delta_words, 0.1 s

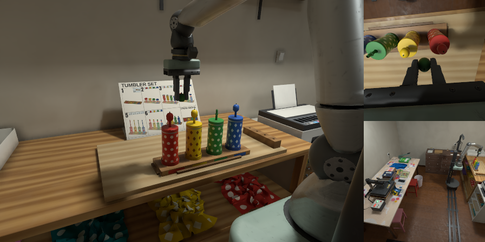R 0 143 672, -1 100 1, -91 0 -42, 22. Base. Camera 419, 0 33 95, 100 -1 0

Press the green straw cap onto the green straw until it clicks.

R right 47 up 11 away 21 tipaway 0 close 22 B500500500
